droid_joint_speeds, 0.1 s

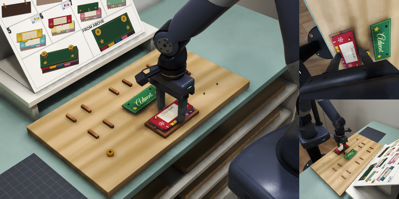R joints -26 34 108 -1 38 104, 389 157 57, 1 0 -100, 98 20 1, 60. Torso joints 539. Camera -330 701 843, 64 -43 -64, -57 -82 -2

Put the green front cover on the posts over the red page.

[0.05, -0.11, -0.24, 0.01, 0.36, -0.05, 0.42, -0.001]
